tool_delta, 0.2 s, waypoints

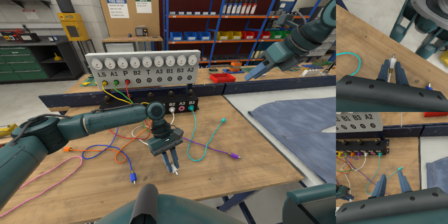R 305 154 394, -20 85 49, 92 -1 39, 32. L 17 403 189, 29 82 -50, -87 0 -49, 18. Base. Camera 455, 0 63 77, 100 0 0

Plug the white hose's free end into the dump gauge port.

R500500500 L534461512516501478482 B500500500
